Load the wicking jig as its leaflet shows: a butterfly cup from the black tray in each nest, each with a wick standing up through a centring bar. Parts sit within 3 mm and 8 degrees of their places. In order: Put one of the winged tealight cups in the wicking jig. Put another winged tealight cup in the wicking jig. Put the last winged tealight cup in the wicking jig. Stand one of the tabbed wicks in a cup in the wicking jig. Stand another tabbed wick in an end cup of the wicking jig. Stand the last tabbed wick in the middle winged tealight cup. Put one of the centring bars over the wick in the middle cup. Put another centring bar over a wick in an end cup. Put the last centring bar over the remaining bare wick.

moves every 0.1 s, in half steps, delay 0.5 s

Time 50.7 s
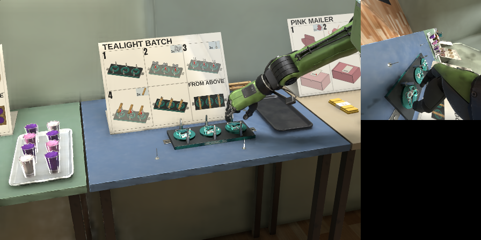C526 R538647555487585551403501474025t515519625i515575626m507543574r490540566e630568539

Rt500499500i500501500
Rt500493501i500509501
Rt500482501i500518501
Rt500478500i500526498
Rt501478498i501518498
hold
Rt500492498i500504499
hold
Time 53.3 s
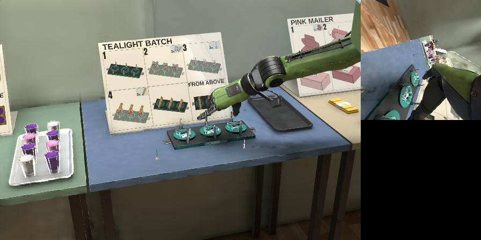C526 R517640543474578557406493467072t515488623i515605624m507544574r490540566e621586523

R414504448506490503500
R423512455505490501500
R435520459506492499500
R457528470504492495500
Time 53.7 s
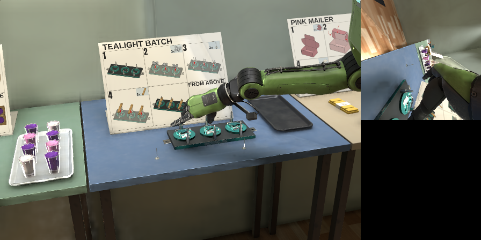C526 R497640532466574559408488462072t515488623i515605624m507544574r490540566e605598507

R476536479503496494500
R491532489501498495500
R497522495
R501510497500500500500
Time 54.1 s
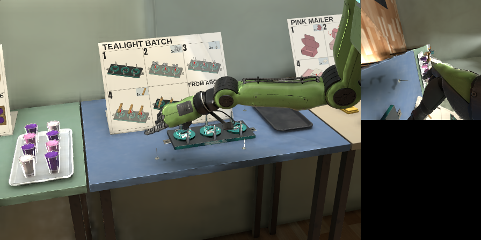C526 R480642523461570560411489455072t515488623i515605624m507544574r490540566e589601496

R502504499
hold
R500500500
Rt500509501i500496501
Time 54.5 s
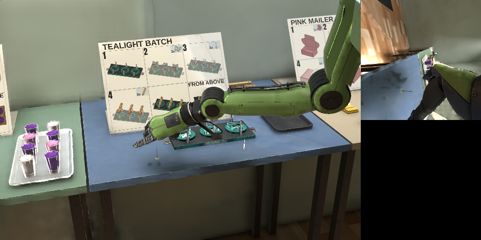C526 R475647519462570560412493452072t515488623i515605624m507544574r490540566e585601493

Rt500516501i500489501
Rt500515498i500488501
Rt500512492i500487494
Rt501513484i500487487
Rt501510486i501488484
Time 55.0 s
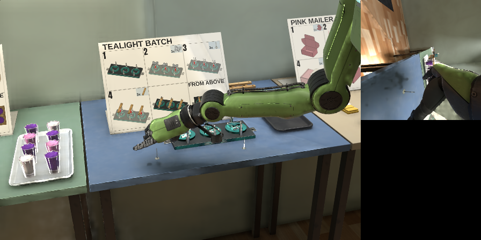C526 R475649519462570560412493452072t515488623i515605624m507544574r490540566e584601493

Rt500511491i501490489
Rt500511496i501490495
Rt501511499i501491499
Rt501509500i501492500
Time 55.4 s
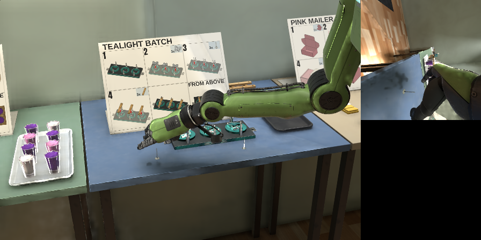C526 R475649519462570560412493452046t515506621i515590624m507544574r490540566e584601493

Rt501505500
Rt500501500i500499500
Rt500495499i501496499m500500499r500500499
Rt500498500i500497500m499500500r500500501
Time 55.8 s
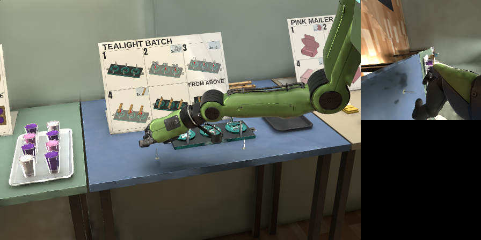C526 R475649519462570560412493452020t516523607i517572608m507544574r490540566e584601493

Rt500499500i500499500r500500501
Rt500504499i500498499m500500499r500500499
Rt500501500i500499500m500500501r500500499
Rt500502499i500497499m500499500
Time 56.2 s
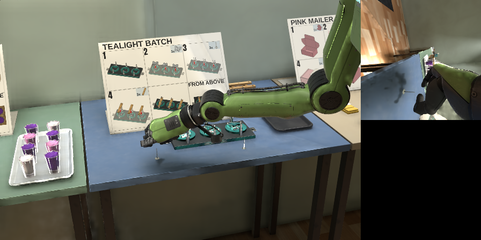C526 R475649519462570560412493452011t517529607i517566608m507544574r490540566e584601493

Rt500501500i500500501m500500501r500500501
hold
hold
hold
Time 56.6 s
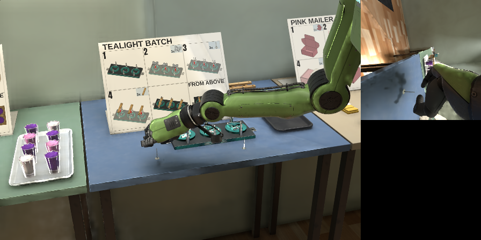C526 R475649519462570560412493452011t517528606i518564607m506544573r490540566e584601493

R500512500
R500522500
R500526500
R499522498
R499518498
R499512498500500500500
R500506500
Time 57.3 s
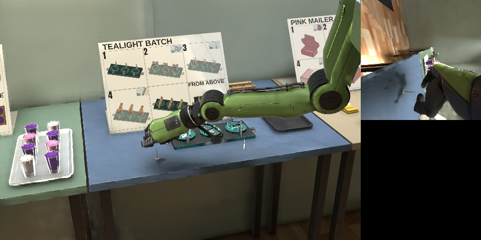C526 R475650519462570560412493452008t517530606i518563608m506544574r490540566e584601493

hold
hold
hold
hold
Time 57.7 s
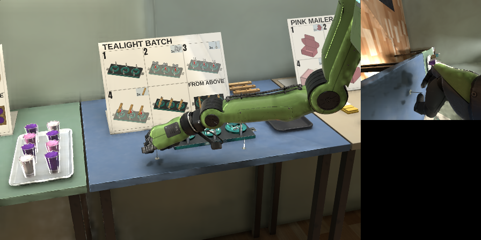C526 R475655519462570560413493452008t517530606i518563608m506544574r490540566e583600493

hold
hold
R502500499
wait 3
Rt500505501i500494500
hold
Rt500504500i501494499
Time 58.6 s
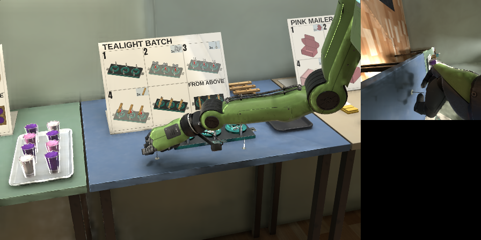C526 R475655519462570560413493452008t517530606i518563608m506544574r490540566e583601493

Ri501494499
Rt500502500i501495500
Rt500502500i500495500
Rt500503500i500497500
Rt500503500
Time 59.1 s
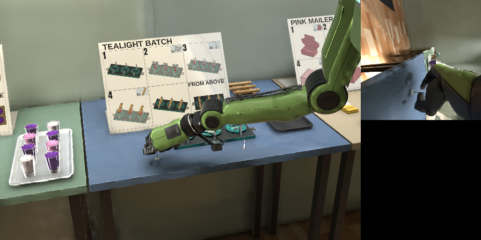C526 R475655519462570560413493452002t517534607i518558608m506544574r490540566e583601493

Rt500504500
Rt500505500
Rt500501499i500498499
Rm500500499r500500499
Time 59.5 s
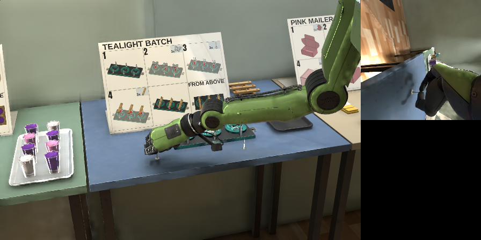C526 R475655519462570560413493452000t517536607i519552608m506544574r490540566e583601493

hold
Rm500500499
Rr500500499
hold
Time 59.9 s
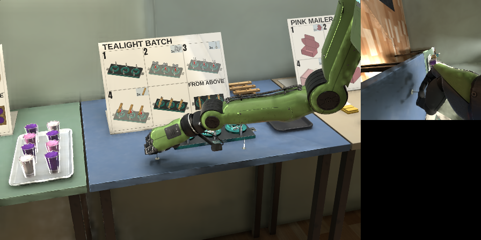C526 R475655519462570560413493452000t517540607i519553609m506544574r490540566e583601493

hold
R500492500
R500484500
R500482500
R500484500
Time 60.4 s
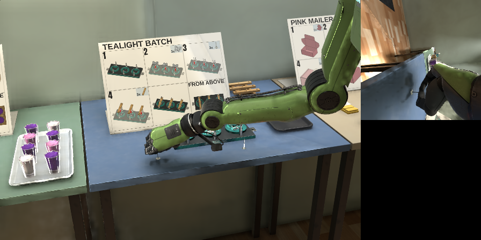C526 R475655519462570560413493452000t517539607i519551608m506543573r490540565e583601493

R500490500
hold
hold
hold
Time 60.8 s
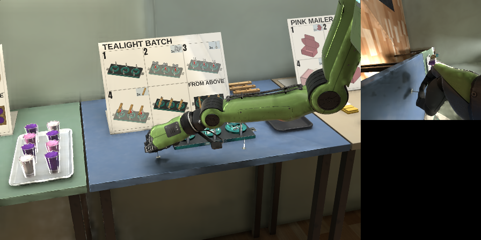C526 R475653519462570560413493452000t517539607i519551608m506543573r490540565e584601493

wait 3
R500490500
R501478502500500504500
R506464510502500508500
R515458521504500511500
R531458542507500512500
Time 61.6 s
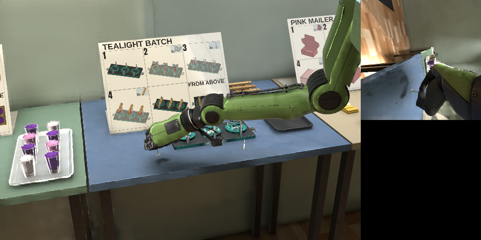C526 R475652519462570560413493452000t517539607i519551608m506543573r490540565e584601493

R547468561509500508500
R556480576510500506500
R557492582510500506500
R553502580509498504500
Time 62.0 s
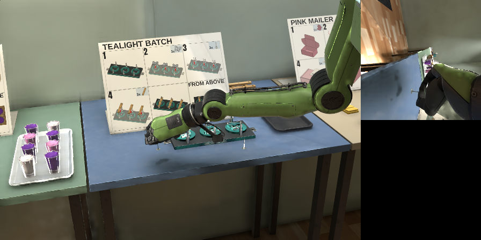C526 R476645521458567561413490452000t517539607i519551608m506543573r490540565e588601495

R546510571508498502500
R532522551504500500500
R521530532
R508528514499502498500
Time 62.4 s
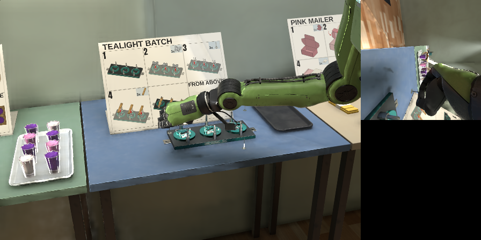C526 R486640533456562565413488452000t517539606i519551608m506543573r490540565e597599504

R500522504
hold
R500504500
hold
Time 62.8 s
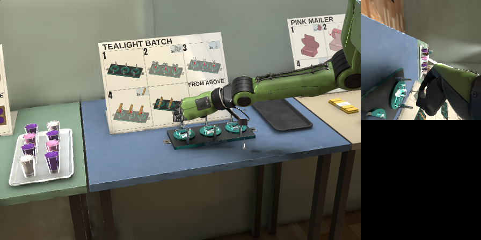C526 R494643546454558567414489450000t517539606i519551608m506543573r490540565e605594515

hold
hold
hold
hold
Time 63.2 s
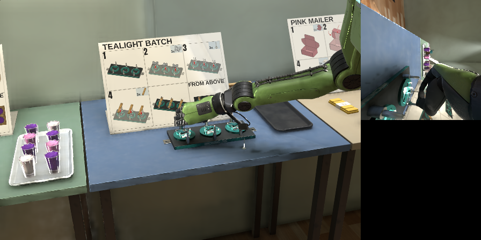C526 R495647547455559567413490451000t517539606i519551608m506543573r490540565e604595514

R500504500
R500506500502500499500
R500512500
R500514500
R500512500
R500510500
R499508498
R499506498
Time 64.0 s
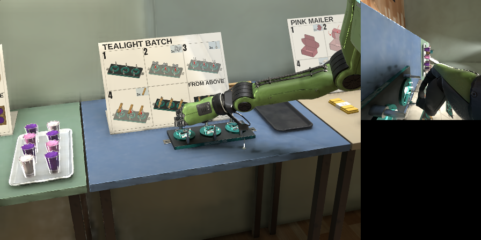C526 R495648547455559567413490451000t517539606i519551608m506543573r490540565e604595514

R502506499
R502506499
hold
hold
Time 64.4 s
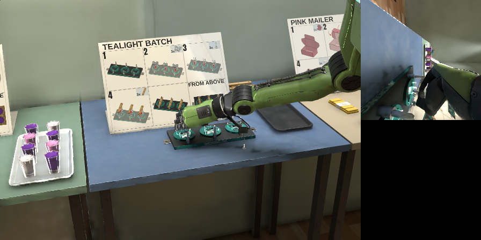C526 R495651547455559567413490451000t517539606i519551608m506543573r490540565e603595513

R500500500
hold
hold
Rt501499500i500502500
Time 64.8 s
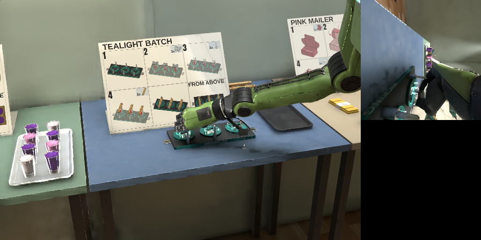C526 R495652547455559567413490451000t517539606i519551608m506543573r490540565e603596513

Rt500495500i499508500m500500501r500500501
Rt500492500i498511500
Ri499509500m500500501r500500501
Rm500500501
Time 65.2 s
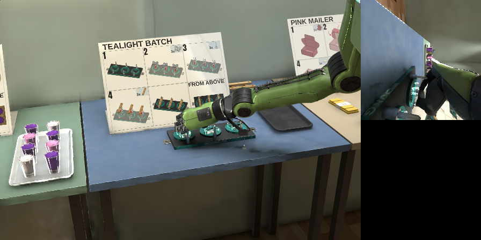C526 R495652547455559567413490451000t517539606i519551608m506543573r490540565e602596513

hold
hold
hold
hold
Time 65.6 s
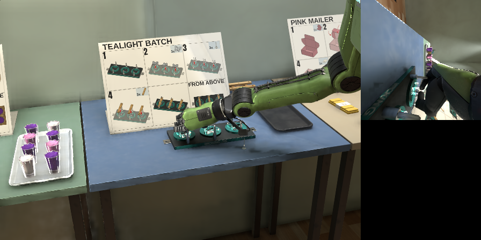C526 R495652547455559567413490451002t517534606i518559608m506543573r490540565e602596513

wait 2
R500492500
R500482500
R502472499501498502500
R505466497
R519458493499496503500
R540456489498492504500
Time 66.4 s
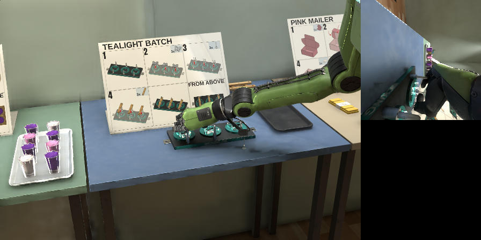C526 R495651547455559567413490451008t517531606i518563608m506543574r490540566e603595513

R569464479496488500500
R589478469493488495500
R598490466491488489500
R598496466492486486500
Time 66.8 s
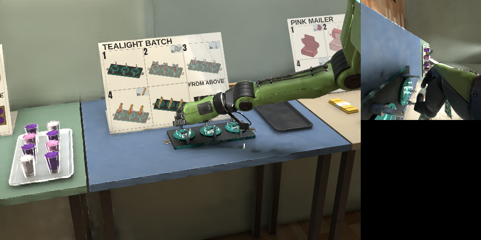C526 R497644546453558567414489449008t517531606i518563608m506543574r490540566e607594516

R598500466493486483500
R595504465493486483500
R583516468491492484500
R567526475488500488500
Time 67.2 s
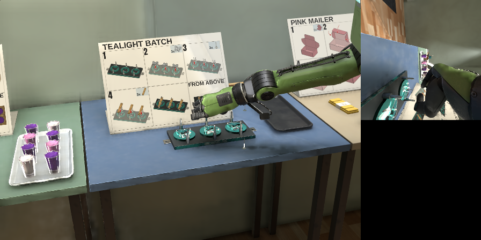C526 R513639541450563560419489443008t517531606i518563608m506543574r490540566e624585524

R547532484489508493500
R528534493493510495500
R512530497496508498500
R504520500498504501500
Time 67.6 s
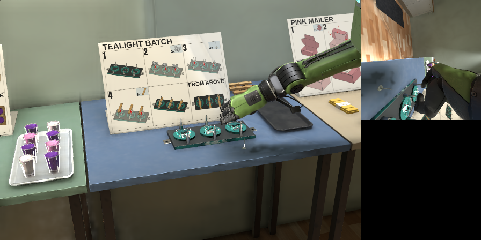C526 R532641533453572551423495436008t517531606i518563608m506543574r490540566e637572530

R500510500
hold
hold
hold
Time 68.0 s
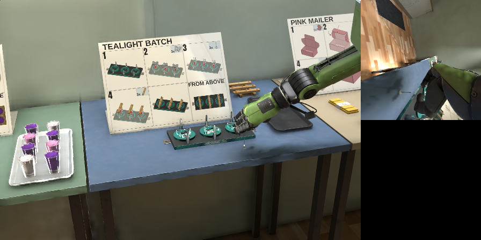C526 R539648531458576549420494441008t517531606i518563608m506543574r490540566e640574526

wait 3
R500512500503500501500
R502522499503502501500
R501526497502502503500
R501522497502502503500
R500518500
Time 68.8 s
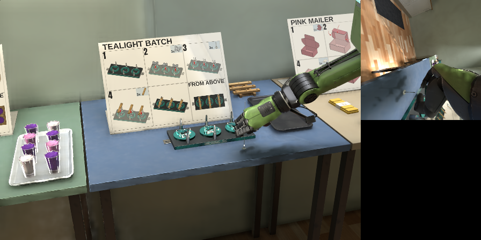C526 R539649531458576549419494441008t517531606i518563608m506543574r490540566e640575524

R500512500
R500506500
hold
hold
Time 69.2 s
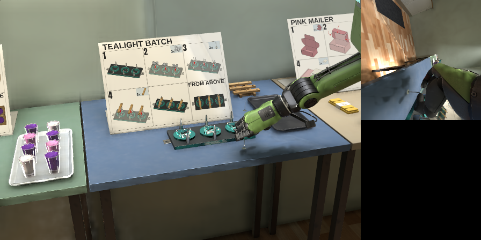C526 R539653531457575551419493442008t517531606i518563608m506543574r490540566e640578520

R500500500500500500500t500504500i500496500
Rt500505500i500495500
Ri500495500
Ri501495500
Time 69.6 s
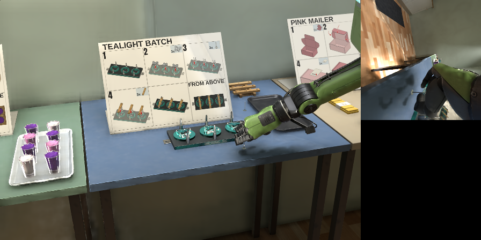C526 R539655531457574552419493442008t517531606i518563608m506543574r490540566e639579518

Rt500501500i501495500
Rt500502500i501495500
Rt500502500i500495499
Rt500503500
Rt500504500
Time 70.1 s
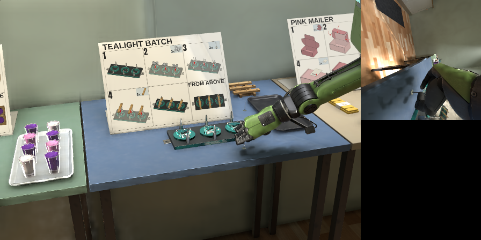C526 R539655531457574552418493442001t517535607i518559608m506543574r490540566e639580518

Rt500504500i500499500
Rt500500499
Rm500500499
Rt500501499i500498499r500500499
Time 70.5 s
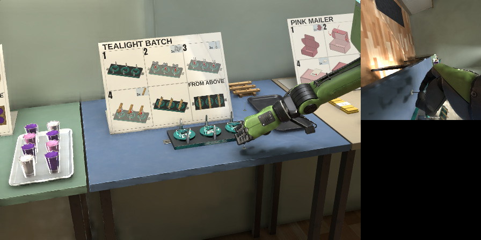C526 R539655531457574552418493442000t517537607i519552608m506543574r490540566e639579518

Rm500500499
Rm500500499
hold
hold
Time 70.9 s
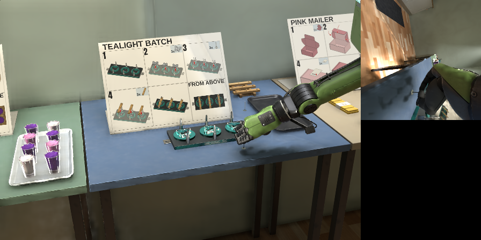C526 R539655531457574552418493442000t517539607i519552608m506543574r490540566e639579518

R500492500
R500484500499498498500
R500480500
R500484500499500498500
R499490498499500498500
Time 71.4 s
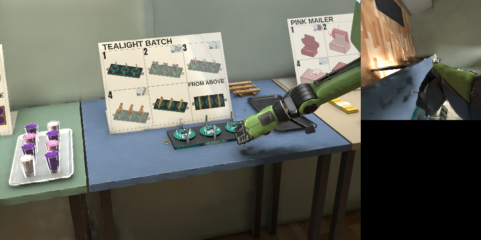C526 R539655531457574552418493442000t517539607i519552608m507543573r490540565e639579518

R500496500
hold
Ri500499499
hold
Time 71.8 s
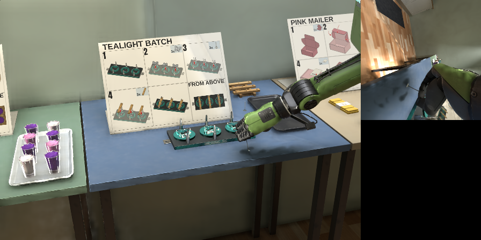C526 R539652531458575551419494442000t517539607i519551608m507543573r490540565e640577521

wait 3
Rt501500500i500500499
Rt500496500i499505500m500500501
Rt501492501i499510500r500500501
Rt500492500i498511500m500500502
Ri499507500
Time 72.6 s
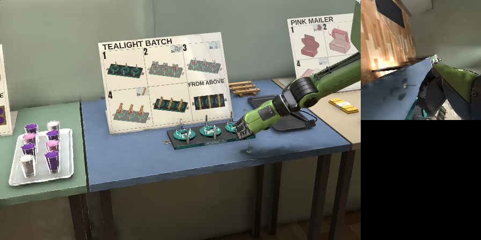C526 R539652531458575551419494442000t517539607i519551608m507543573r490540565e640577522

hold
hold
hold
hold
hold
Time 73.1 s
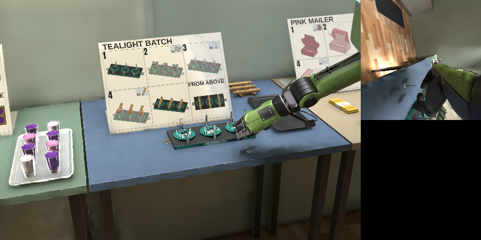C526 R539652531458575551419494442006t518531607i518562607m507543574r490540566e640577522

R503488494497500499500
R508478486495500496500
R512476477492502493500
R514482473492506493500
R511496480
R504510491
R499510498501500502500
